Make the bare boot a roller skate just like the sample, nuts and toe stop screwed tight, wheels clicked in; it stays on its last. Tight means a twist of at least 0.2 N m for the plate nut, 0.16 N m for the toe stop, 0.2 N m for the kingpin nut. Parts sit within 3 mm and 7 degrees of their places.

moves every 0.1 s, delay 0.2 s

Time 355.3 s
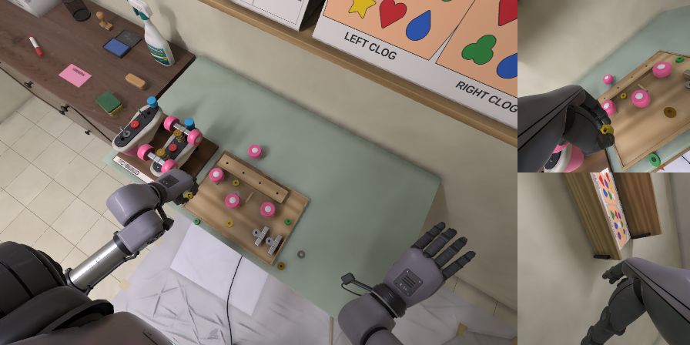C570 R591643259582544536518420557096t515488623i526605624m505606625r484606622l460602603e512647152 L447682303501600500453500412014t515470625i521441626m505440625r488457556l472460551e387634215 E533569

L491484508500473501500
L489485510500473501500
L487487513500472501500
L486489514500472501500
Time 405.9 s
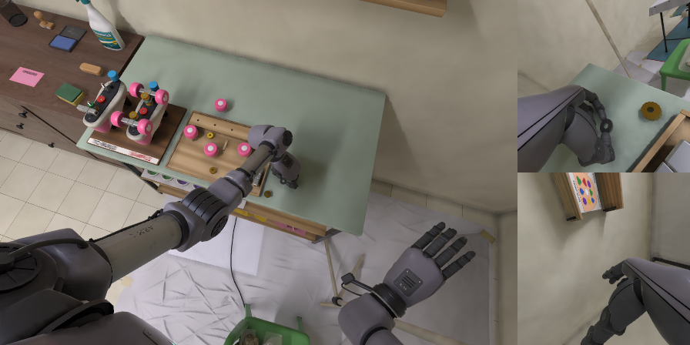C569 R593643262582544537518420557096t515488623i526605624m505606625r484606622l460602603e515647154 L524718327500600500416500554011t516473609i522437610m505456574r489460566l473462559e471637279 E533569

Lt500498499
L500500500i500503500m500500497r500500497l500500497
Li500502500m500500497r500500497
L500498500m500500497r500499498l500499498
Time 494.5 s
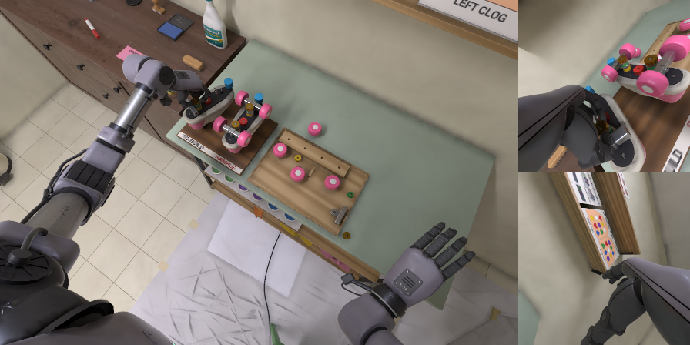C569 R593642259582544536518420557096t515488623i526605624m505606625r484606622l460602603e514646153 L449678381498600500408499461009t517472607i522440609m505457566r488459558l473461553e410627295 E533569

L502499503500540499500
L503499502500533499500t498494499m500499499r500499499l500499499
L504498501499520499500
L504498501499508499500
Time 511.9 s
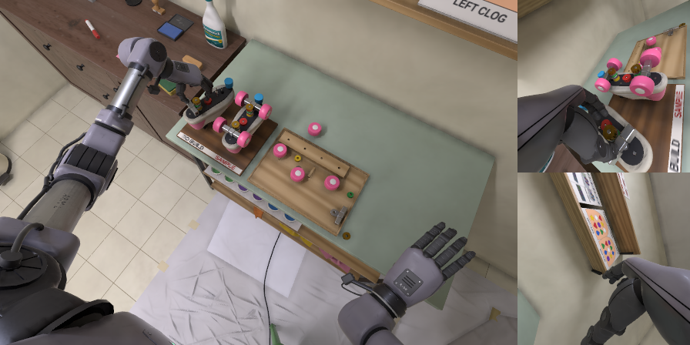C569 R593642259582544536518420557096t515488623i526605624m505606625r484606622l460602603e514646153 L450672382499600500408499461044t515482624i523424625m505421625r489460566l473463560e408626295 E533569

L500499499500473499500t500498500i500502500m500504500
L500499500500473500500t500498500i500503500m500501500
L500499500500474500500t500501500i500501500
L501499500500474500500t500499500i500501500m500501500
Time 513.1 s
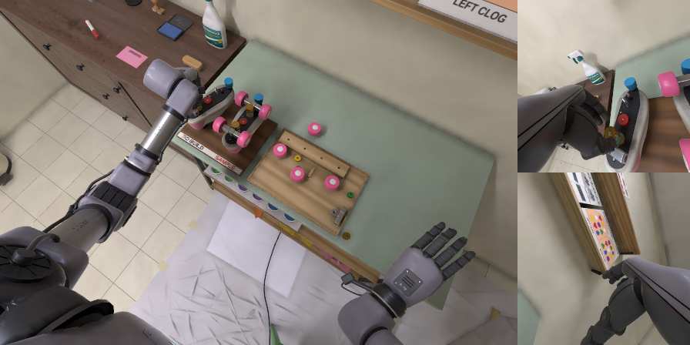C569 R593642259582544536518420557096t515488623i526605624m505606625r484606622l460602603e514646153 L450670382500600500505500400031t515476624i523430625m505430625r489460566l473463560e422640283 E533569

L501499500499474501500
L501499500499475501500
L500499500499478501500
L500499500500482501500
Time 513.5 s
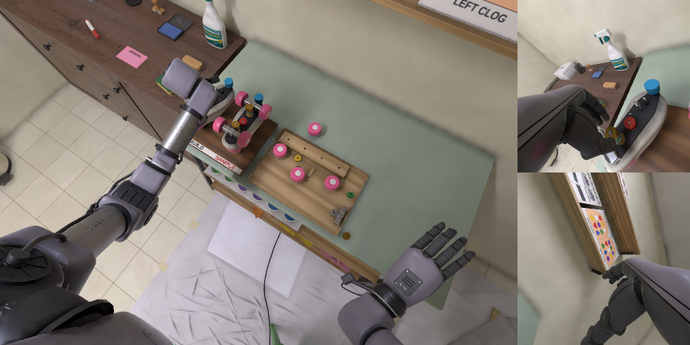C569 R593642259582544536518420557096t515488623i526605624m505606625r484606622l460602603e514646153 L450669382500600501544500410030t515476624i522431625m505430625r489460566l473463560e434640285 E533569

L500500500500488500500
L500500500499492500500
hold
L500500500500499501500
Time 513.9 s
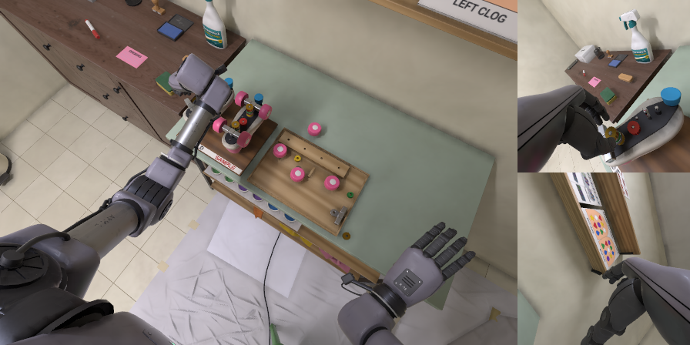C569 R593642259582544536518420557096t515488623i526605624m505606625r484606622l460602603e514646153 L450669382500600500564500423030t515476624i522431625m505430625r489460566l473463560e439638287 E533569

hold
hold
L500504500500500499500
L499509501m500501500
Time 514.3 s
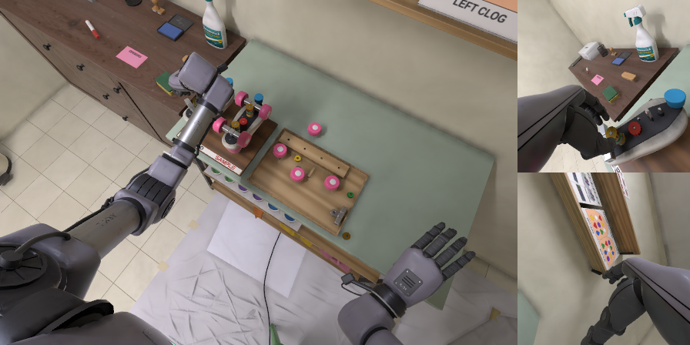C569 R593642259582544536518420557096t515488623i526605624m505606625r484606622l460602603e514646153 L449669382499600500566501425030t515476624i522431625m505430625r489460566l473463560e440638287 E533569

L498510500
L499508500
L500507500
L500507500
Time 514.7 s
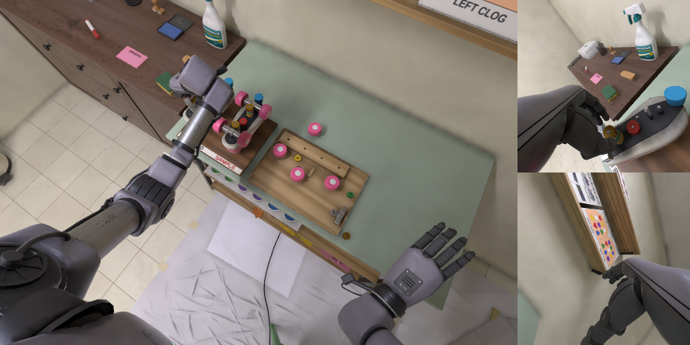C569 R593642259582544536518420557096t515488623i526605624m505606625r484606622l460602603e514646153 L449672382500600500566500425030t515476624i522431625m505431625r489460566l473463560e439639286 E533569

hold
Lm500499501
L501503499
Lt500499500m500498501
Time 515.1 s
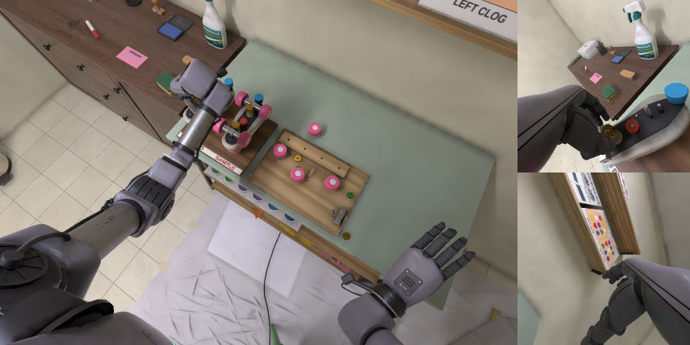C569 R593642259582544536518420557096t515488623i526605624m505606625r484606622l460602603e514646153 L449674382500600501566501425029t515476624i522431625m505432624r489460566l473463560e439639286 E533569

Lt500499500i500502500m500500501
Lt500499500i500505500m500503501
Lt499500500i500505500
Lt500499500i499505500m500503501
Lt500501500i499505500m500505500
Lt501500500i499505500
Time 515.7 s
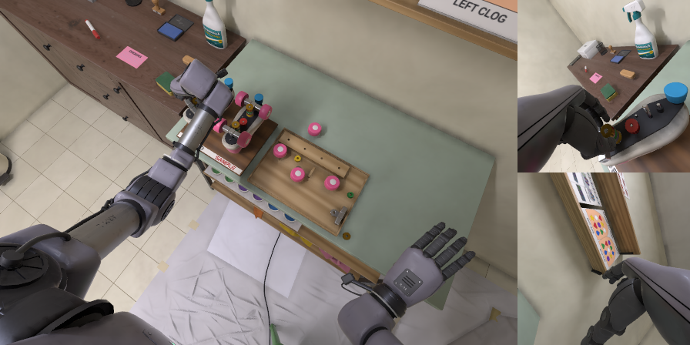C569 R593642259582544536518420557096t515488623i526605624m505606625r484606622l460602603e514646153 L449674382500600500566500425026t515476624i522436625m505435625r489460566l473463560e439639286 E533569

Li499506500m500505500
Li500501500m500505500
Lm500505500
Lt500491498i500506498m500503498
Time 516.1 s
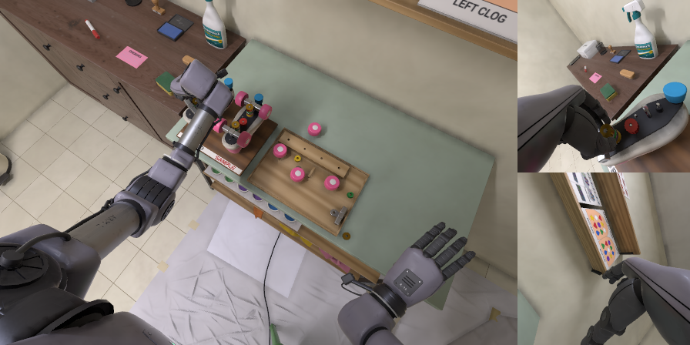C569 R593642259582544536518420557096t515488623i526605624m505606625r484606622l460602603e514646153 L449674382500600500566500425021t515476625i522440626m505440626r489460566l473463560e439639286 E533569

Lt501478494i499513495m500508495r500500498l500500498
Lt503467488i498518493m500514492r500500497
L500500499499502500500t503466487i498520492m500516492l500500497
L500500499500507500500r500500497
L500500499500513500500r500500497l500500498
L500500499500517500500i498520491l500500498
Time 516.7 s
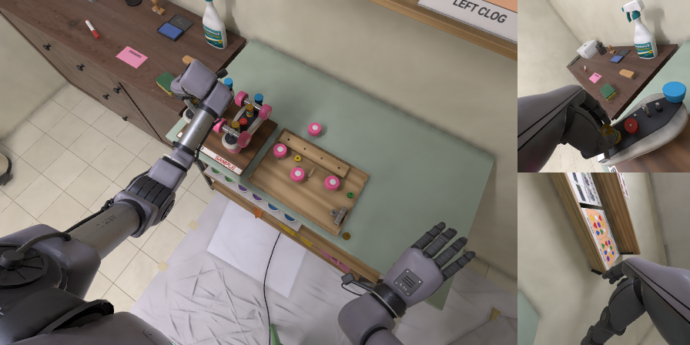C569 R593642259582544536518420557096t515488623i526605624m505606625r484606622l460602603e514646153 L449674382500600500564500423016t517472624i521441626m505441625r489460563l473463557e438639286 E533569

L500500499500517500500i498521491r500500497l500500498
L500500499500512499500
L501500500500508499500t500467486r500499497l500499498
L501500500500506500500
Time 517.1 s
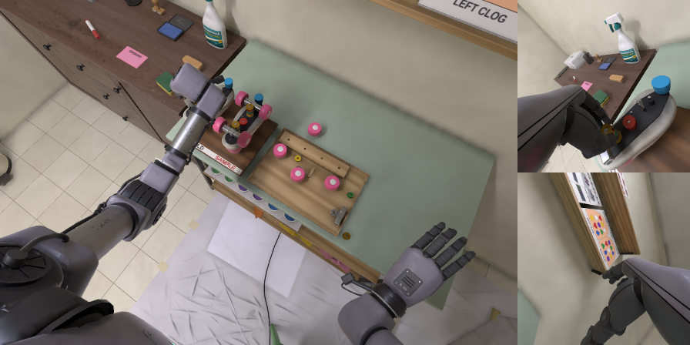C569 R593642259582544536518420557096t515488623i526605624m505606625r484606622l460602603e514646153 L449674382500600500546500411016t517472624i522440626m505442624r489460559l473463555e432640283 E533569

L501500500500506500500
L501500500500506500500t500467486m500513493r500499499l500499498
L502500499500507499500
L502500499500511499500
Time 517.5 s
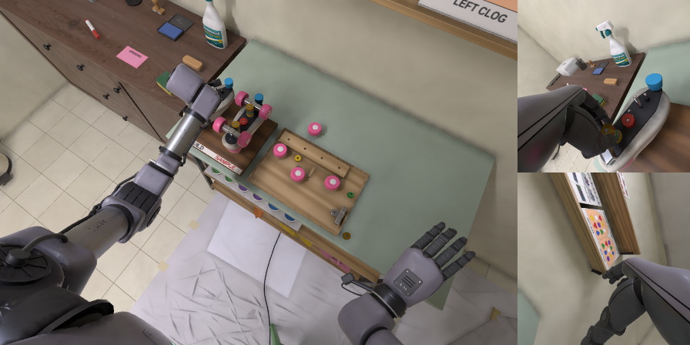C569 R593642259582544536518420557096t515488623i526605624m505606625r484606622l460602603e514646153 L449674382500600500537500407016t517472624i522440626m505443624r488459557l473462553e430641283 E533569

L502500500500514500500
L502501500500512500500t499467486i498523490r500499499l500499499
L502500500500508499500
L502500500500506499500
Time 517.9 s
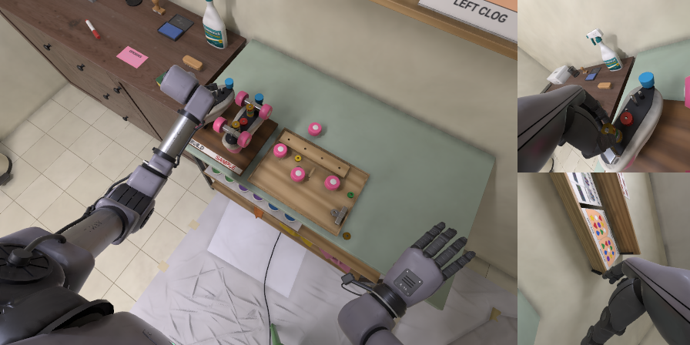C569 R593642259582544536518420557096t515488623i526605624m505606625r484606622l460602603e514646153 L449674382500600500522500403015t518472624i522440626m505444624r488458556l472461551e426641282 E533569

L502500500500506499500t498468486m500511494
L502500500500507499500
L502500500499506500500
L502500500499504500500
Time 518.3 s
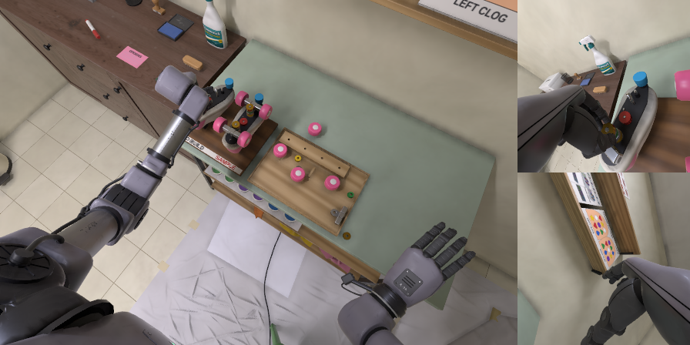C569 R593642259582544536518420557096t515488623i526605624m505606625r484606622l460602603e514646153 L449674382500600500514500401015t518472624i522440626m505444624r488457555l472460550e423640282 E533569

L501500500500500500500t497468487
hold
hold
hold
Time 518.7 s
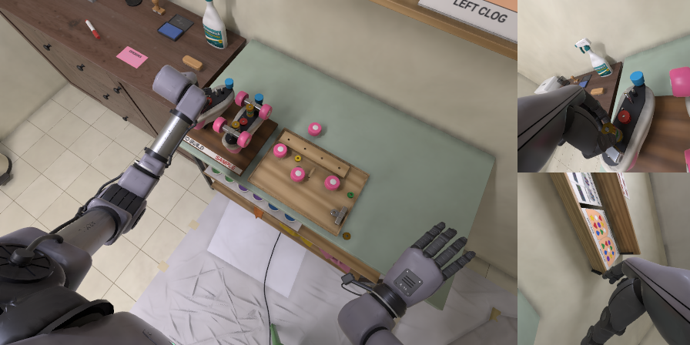C569 R593642259582544536518420557096t515488623i526605624m505606625r484606622l460602603e514646153 L449674381499600500511500401015t518472624i522440626m505444624r488457555l472460550e423640282 E533569

Lt496468487m500511495
Lt498472489i498521491m500510495
L501500500500499499500t497486496i499510497m500504498
L502499499500497499500t500501500i500499500m500500499
Lm500499500
Lt500501500
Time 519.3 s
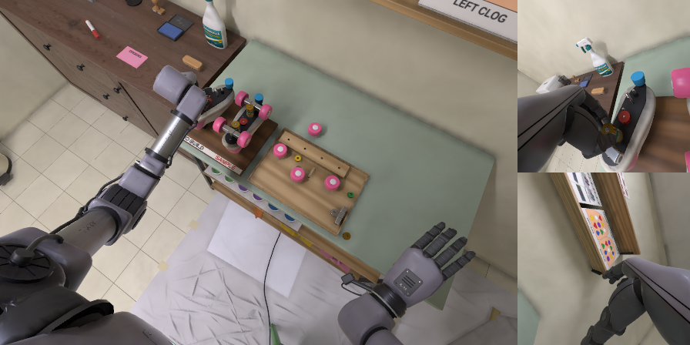C569 R593642259582544536518420557096t515488623i526605624m505606625r484606622l460602603e514646153 L449674381500600500513500401016t518472624i522439626m505443624r488457555l472460550e423640282 E533569

L501500500i500500499m500499500
Lt500501500i500499500m500498500
Lt499504499i501494499m500492500r500501502l500501501
Lt498506499i501491499m500488500r500501505l500501504
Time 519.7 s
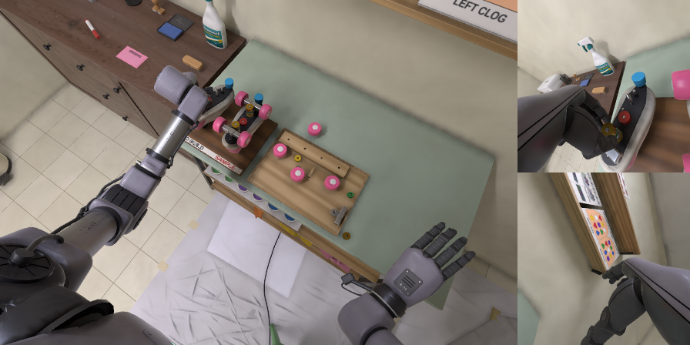C569 R593642259582544536518420557096t515488623i526605624m505606625r484606622l460602603e514646153 L449674381500600500514500401020t519474624i522437626m505442624r488457555l472460550e424640282 E533569

Lt497504500i501494499m500489500r500501506l501503505
Lt498500501m500495501r500501505l501502505
Lt497503501i500497500m500496501r500501505l500501505
L500494499t497507501i501494501m500495501r500501504
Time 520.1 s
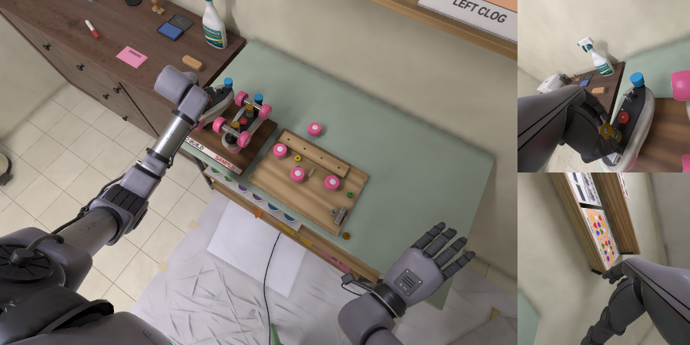C569 R593642259582544536518420557096t515488623i526605624m505606625r484606622l460602603e514646153 L450674381500600500514500401034t517478624i523430625m505430624r488458561l473462555e424640282 E533569

L503487500500502501500t497513500i501491500m500491500r500501503
L513485503500508504500t498514500i501490500m500490500l500500501
L526488506500514506500t500508500i501492500m500491500l500500501
L537490507501519509500t501502500m500495500
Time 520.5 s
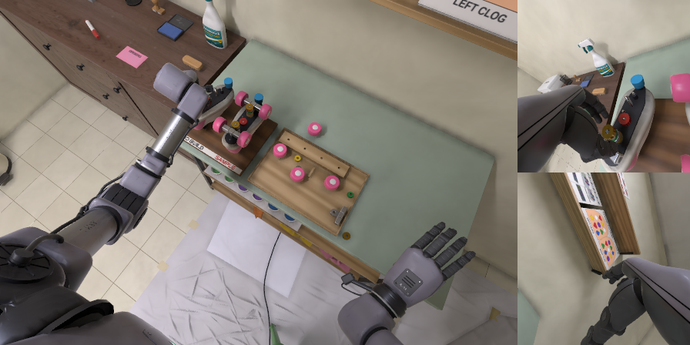C569 R593642259582544536518420557096t515488623i526605624m505606625r484606622l460602603e514646153 L451670381499600500511500401050t514487625i523422626m505423625r489460565l473463559e426640283 E533569

L543490507502522511500
L545490505502524511500
L545491501503525511500
L545494494504525511500
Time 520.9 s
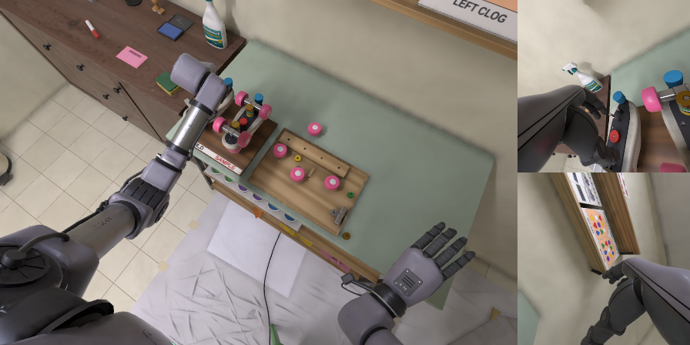C569 R593642259582544536518420557096t515488623i526605624m505606625r484606622l460602603e514646153 L467666384485599504481501402061t515491624i524416626m505416625r489460566l473463559e442639286 E533569

L544497486505524511500
L543500481506524510500
L543501478506525509500
L541502477507525508500
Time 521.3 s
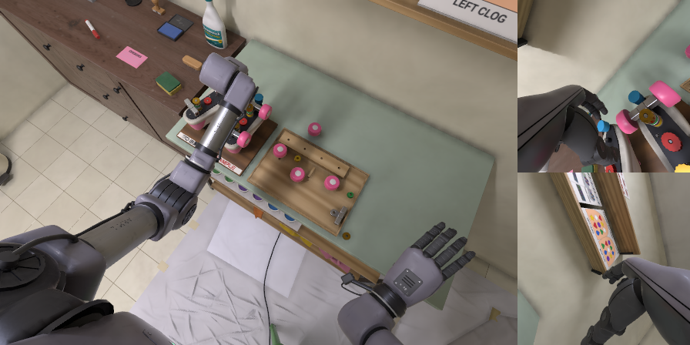C569 R593642259582544536518420557096t515488623i526605624m505606625r484606622l460602603e514646153 L486663381473594519445501416060t515491624i524416626m505416625r489460566l473463560e457640280 E533569

L541502476509525507500
L535508476511524506500
L530515475511525505500
L521525474511525503500
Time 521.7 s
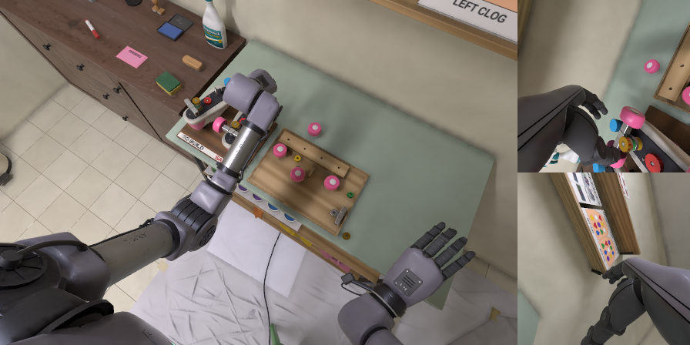C569 R593642259582544536518420557096t515488623i526605624m505606625r484606622l460602603e514646153 L504663372473587541418502443060t515491624i524416626m505416625r489460566l473463560e466643268 E533569

L514533475511525502500
L509539474512525502500
L507540474512524501500
L506541474512524500500
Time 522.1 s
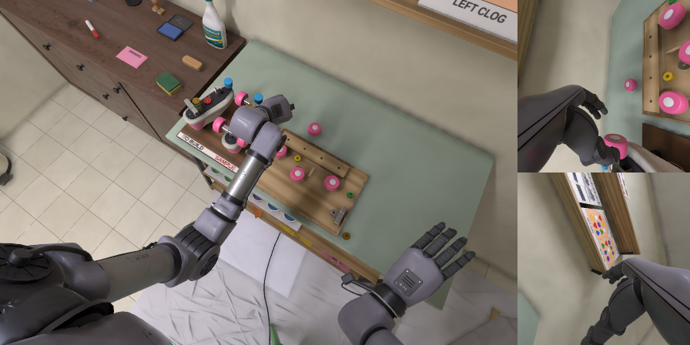C569 R593642259582544536518420557096t515488623i526605624m505606625r484606622l460602603e514646153 L514675361488577563403503478060t515491624i524416626m505416625r489460566l473463560e462648254 E533569

L505539476511524500500
L504535479510521501500
L503529483508517500500
L503522488506513500500
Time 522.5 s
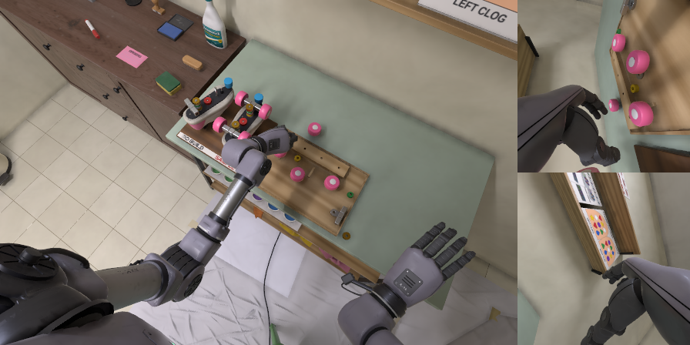C569 R593642259582544536518420557096t515488623i526605624m505606625r484606622l460602603e514646153 L517691351512564576401503514060t515491624i524416626m505416625r489460566l473463560e453651247 E533569

L501514493503509500500
L501507496501505500500
L500502499
hold
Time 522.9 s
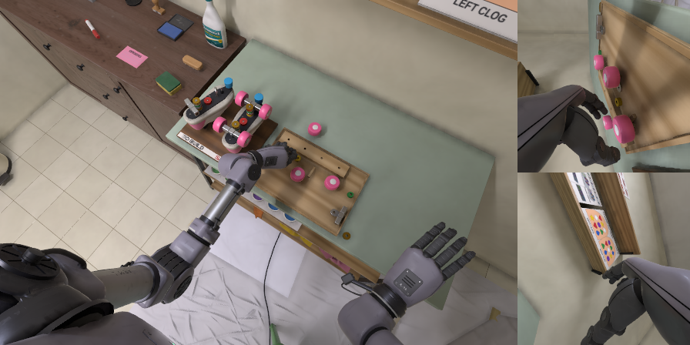C569 R593642259582544536518420557096t515488623i526605624m505606625r484606622l460602603e514646153 L519699346525558578405501530060t515491624i524416626m505416625r489460566l473463560e449651248 E533569

hold
hold
hold
L501501500502500500500
L501502501504500499500
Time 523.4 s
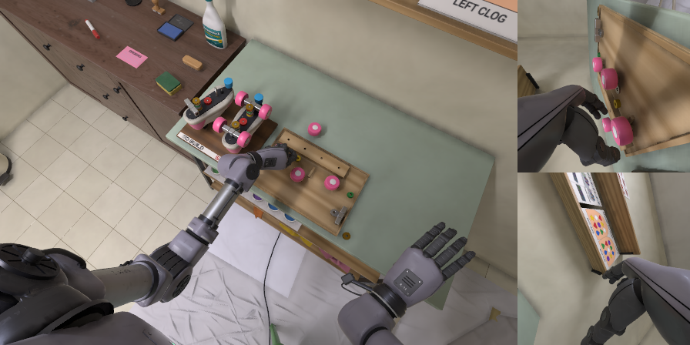C569 R593642259582544536518420557096t515488623i526605624m505606625r484606622l460602603e514646153 L519699346526558577405501531060t515491624i524416626m505416625r489460566l473463560e449651248 E533569

L502503501506501498500
L502503502507501498500
L502503502506500499500
L502502502504500499500
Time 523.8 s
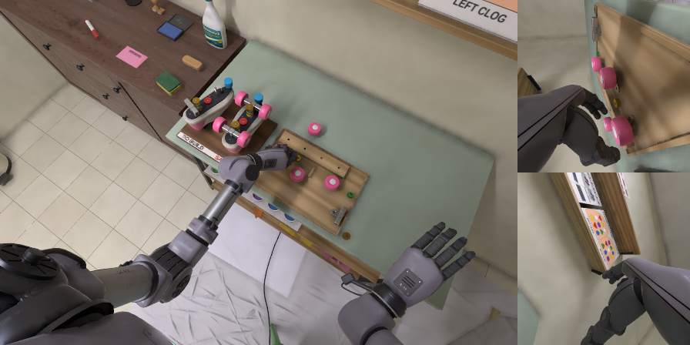C569 R593642259582544536518420557096t515488623i526605624m505606625r484606622l460602603e514646153 L520700346527552581405500532060t515491624i524416626m505416625r489460566l473463560e449651248 E533569

hold
L500500500501500500500
hold
hold
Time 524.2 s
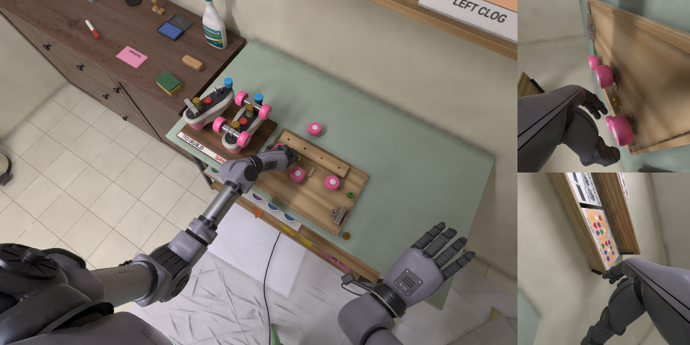C569 R593642259582544536518420557096t515488623i526605624m505606625r484606622l460602603e514646153 L521701347528547584405500532060t515491624i524416626m505416625r489460566l473463560e449651248 E533569

L500504502t500499500i500501500m500501500
L500509504
L501512506t500499500
L501513506499500499500
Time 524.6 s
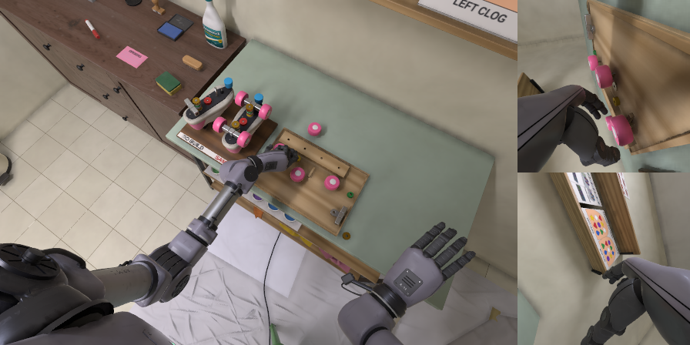C569 R593642259582544536518420557096t515488623i526605624m505606625r484606622l460602603e514646153 L521702348528547584405499532060t515491624i524416626m505416625r489460566l473463560e449651249 E533569

L501511505
L500508505
L501504502
hold
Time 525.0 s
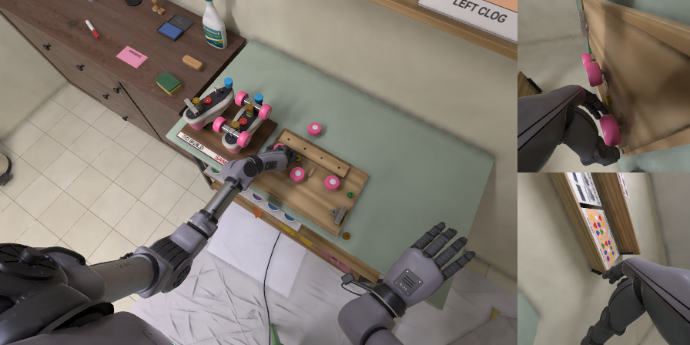C569 R593642259582544536518420557096t515488623i526605624m505606625r484606622l460602603e514646153 L521707350528547584405501532059t515490624i524417626m505417625r489460566l473463560e449650254 E533569

hold
L500501500
hold
hold
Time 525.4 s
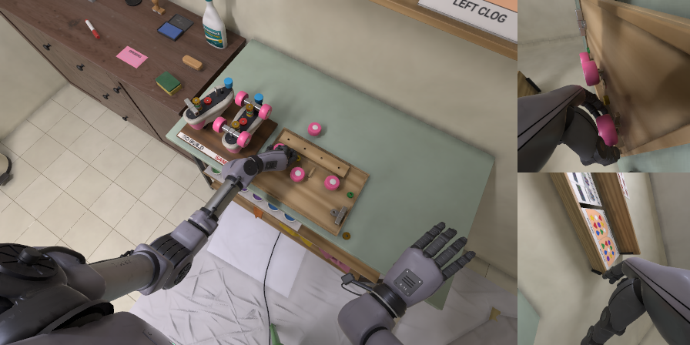C569 R593642259582544536518420557096t515488623i526605624m505606625r484606622l460602603e514646153 L522708350528547583405501532059t515490624i524417626m505417625r489460566l473463560e449650254 E533569

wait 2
Lt500497500i500503500m500504500
Lt500495500i500504500m500505500
Li500504500m500505500
Lt500496500i500505500m500505500
Lt500496500i500505500m500505500
